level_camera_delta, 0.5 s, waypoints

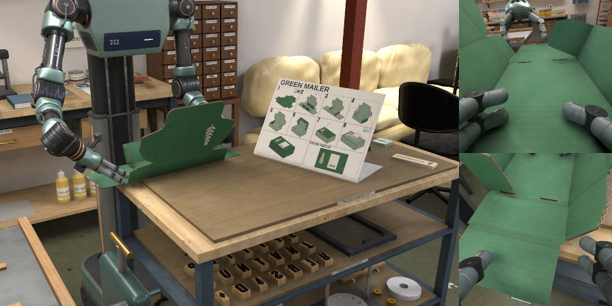R -374 591 1463, 44 69 57, 80 -1 -61, 96, tips 0 -57 146, 12 56 147, -12 56 147. L -183 610 1653, -74 25 -63, -61 15 78, 54, tips 0 36 134, 12 -35 135, -12 -35 135. Base. Camera 636, 0 33 94, 100 0 0

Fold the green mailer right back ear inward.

R508501484500494501499t500500499i500500500m500500500 L500512502502500500505t500502501i500500500m500495502 B500500500
